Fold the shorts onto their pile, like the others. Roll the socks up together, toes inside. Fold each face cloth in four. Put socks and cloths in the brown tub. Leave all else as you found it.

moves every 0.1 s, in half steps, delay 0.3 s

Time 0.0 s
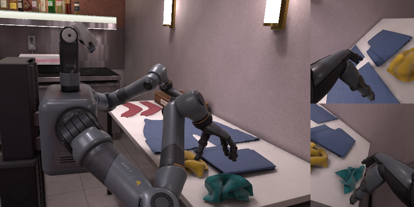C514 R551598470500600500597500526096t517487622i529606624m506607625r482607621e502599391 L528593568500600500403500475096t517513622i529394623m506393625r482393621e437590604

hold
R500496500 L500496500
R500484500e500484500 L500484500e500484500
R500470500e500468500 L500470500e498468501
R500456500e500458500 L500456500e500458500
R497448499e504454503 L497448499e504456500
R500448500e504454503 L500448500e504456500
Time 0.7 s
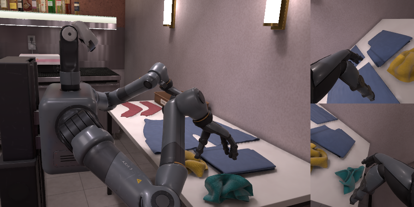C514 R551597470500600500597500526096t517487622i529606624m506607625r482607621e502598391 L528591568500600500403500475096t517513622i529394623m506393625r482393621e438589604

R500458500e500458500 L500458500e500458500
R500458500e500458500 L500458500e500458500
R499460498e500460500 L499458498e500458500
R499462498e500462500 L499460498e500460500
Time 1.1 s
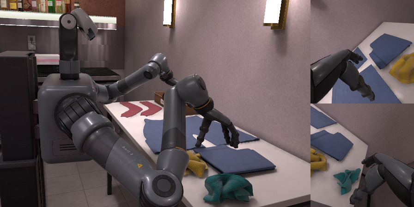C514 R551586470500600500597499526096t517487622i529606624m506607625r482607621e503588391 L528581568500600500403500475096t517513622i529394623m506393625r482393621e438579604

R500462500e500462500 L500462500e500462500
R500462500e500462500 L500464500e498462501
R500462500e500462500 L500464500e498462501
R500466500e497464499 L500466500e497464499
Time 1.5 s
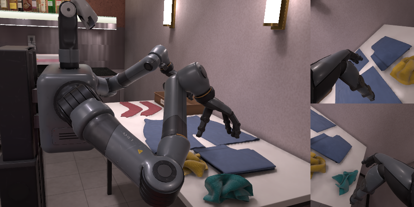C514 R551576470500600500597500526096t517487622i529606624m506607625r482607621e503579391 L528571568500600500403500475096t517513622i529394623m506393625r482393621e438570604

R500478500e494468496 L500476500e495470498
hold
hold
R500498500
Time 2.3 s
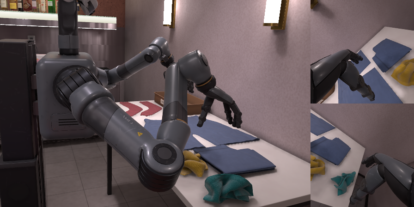C514 R551568470500600500597500526096t517487622i529606623m506607625r482607621e502569391 L528563568500600500403500475096t517513622i529394623m506393625r482393621e437560604

B500500511
B500500520
B500500527
R498500505 L497500504 B500500534
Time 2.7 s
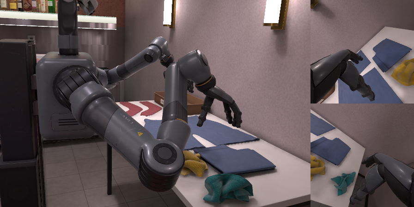C514 R551568470500600500597500526096t517487622i529606623m506607625r482607621e502569391 L528563568500600500403500474096t517513622i529394623m506393625r482393621e437560604

B500500540
B500500546
L498498501 B500500551
B500500557
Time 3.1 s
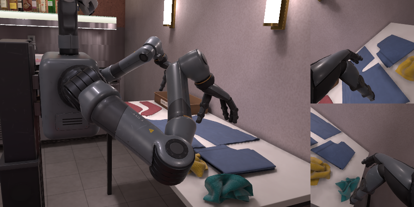C514 R551568483500600500594500534096t517487622i529606623m506607625r482607621e508569398 L520563578500600500406500466096t517513622i529394623m506393625r482393621e428560605

B500500563
L498500501 B500500567
B500500572
R498498501 B500500575
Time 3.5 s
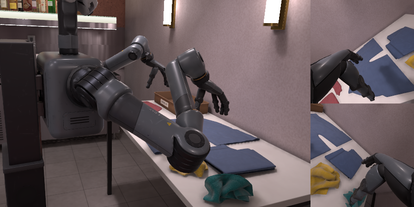C514 R549568504500600500587500549096t517487622i529606623m506607625r482607621e520569413 L502563593500600500413500451096t517513622i529394623m506393625r482393621e408560606

B500500579
B500500581
R500500500 B500500583
B500500585
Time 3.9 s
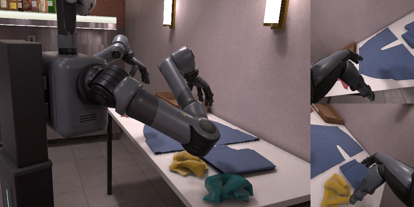C514 R540568533500600500574500567096t517487622i529606623m506607625r482607621e531569437 L475563610500600500425500434096t517513622i529394623m506393625r482393621e381560601

B500500585
L497498499 B500500586
B500500584
B500500583
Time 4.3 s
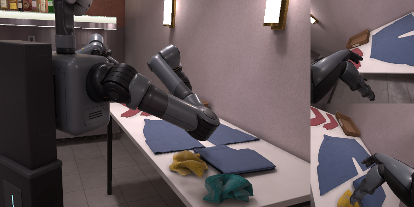C514 R522568562500600500556500583096t517487622i529606623m506607625r482607621e538569466 L440563620500600500444500417096t517513622i529394623m506393625r482393621e352560589

L500500500 B500500581
B500500578
L502500499 B500500574
B500500571
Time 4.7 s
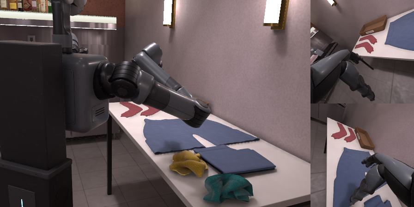C514 R498568587500600500533500594096t517487622i529606623m506607625r482607621e537569498 L404563622500600500467500406096t517513622i529394623m506393625r482393621e326560569

B500500566
B500500561
B500500555
B500500550
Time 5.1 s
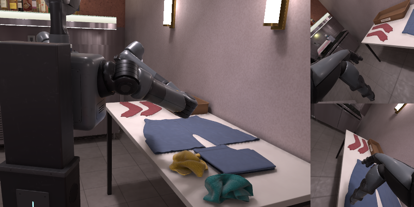C514 R471568602500600500511500599096t517487622i529606623m506607625r482607621e529569525 L372563616501600500488500401096t517513622i529394623m506393625r482393621e307560547

R502500499 B500500544
B500500538
L503500501 B500500531
B500500524
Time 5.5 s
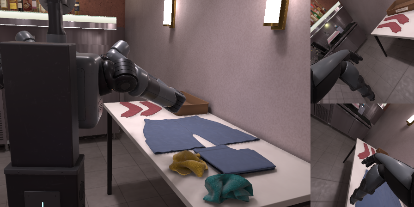C514 R450568610500600500495500600096t517487622i529606623m506607625r482607621e519569544 L350563607501600500505500400096t517513622i529394623m506393625r482393621e297560527

B500500516
R504500500 L503498501 B500500509
B502500503
B509500500
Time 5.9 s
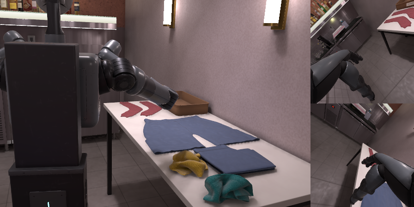C514 R439568612500600500486500599096t517487622i529606623m506607625r482607621e512569554 L339563601501600500514500401096t517513622i529394623m506393625r482393621e293560516

B520500499
R498502505 B533500499
L498506510 B544500499
B553500500
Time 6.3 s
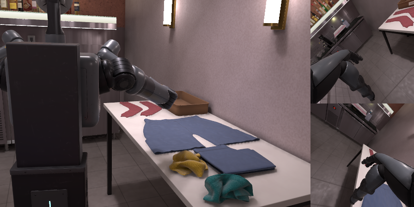C514 R438568614500600501485499599096t517487622i529606623m506607625r482607621e511569556 L338562602500600501515500401096t517513622i529394623m506393625r482393621e292560515

B558500500
B562500500
B564500499
B564500499
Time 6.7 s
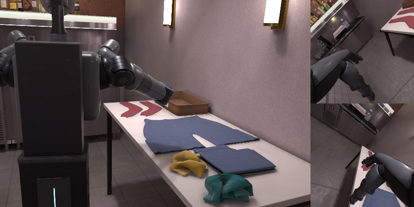C514 R434568635500600501485499599096t517487622i529606623m506607625r482607621e509569574 L335563623500600500515500401096t517513622i529394623m506393625r482393621e289560533

B560500500
B555500500
B547500500
B537500500
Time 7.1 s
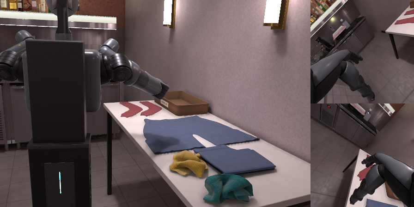C514 R431568659500600500485500599096t517487622i529606623m506607625r482607621e504569601 L331563647500600500514500401096t517513622i529394623m506393625r482393621e285560560

B526500500
B514500500
B504500498
B499500493
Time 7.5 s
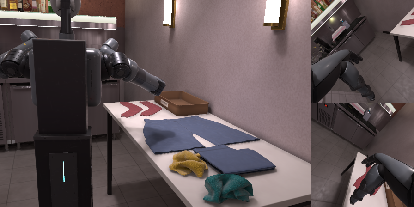C514 R427569681500600500485500599096t517487622i529606623m506607625r482607621e501569622 L328563670501600500514500401096t517513622i529394623m506393625r482393621e282560581

B499500485
B500500476
R503502505 L503502505 B500500468
R504502503 B500500461
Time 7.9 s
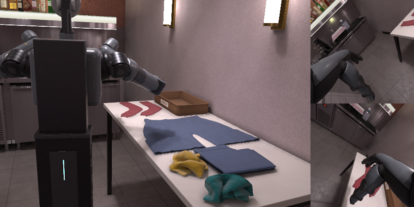C514 R429568682500600500486500599096t517487622i529606623m506607625r482607621e501569625 L329562671501600500513500401096t517513622i529394623m506393625r482393621e282560585

R504500498 B500500455
B500500449
B500500444
L503500501 B500500438
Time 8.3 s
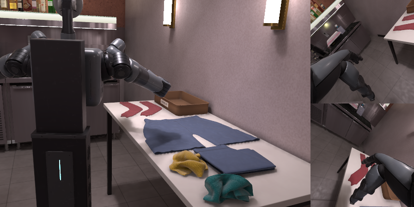C514 R442568679500600500496500600096t517487622i529606623m506607625r482607621e508569615 L342563679501600500503500400096t517513622i529394623m506393625r482393621e286560596

R503500501 B500500433
B500500428
B500500424
B500500420
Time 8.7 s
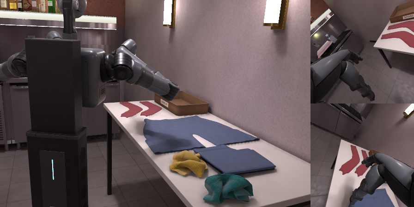C514 R462568672500600500511500599096t517487622i529606623m506607625r482607621e517569597 L362563687501600500488500401096t517513622i529394623m506393625r482393621e295560615

B500500418
B500500417
L500500500 B500500416
B500500416
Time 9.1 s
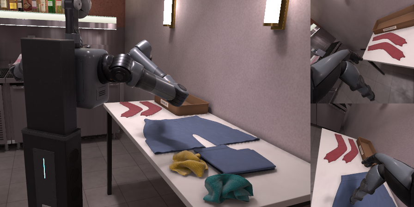C514 R491568653500600500536500593096t517487622i529606623m506607625r482607621e526569570 L399563693500600500463500407096t517513622i529394623m506393625r482393621e313560638

B500500416
R499500498 B500500417
B500500419
B500500422
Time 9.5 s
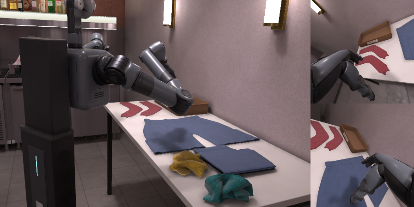C514 R515568628500600500558500581096t517487622i529606623m506607625r482607621e527569539 L436563690500600500441500419096t517513622i529394623m506393625r482393621e339560658

B500500426
B500500430
B500500435
B500500441
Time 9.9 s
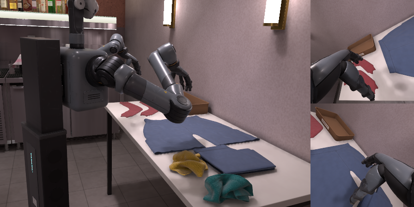C514 R531568599500600500576500565096t517487622i529606623m506607625r482607621e521569510 L468563678500600500424500436096t517513622i529394623m506393625r482393621e367560671

B500500446
R499498503 B500500453
L498500501 B500500460
B500500467
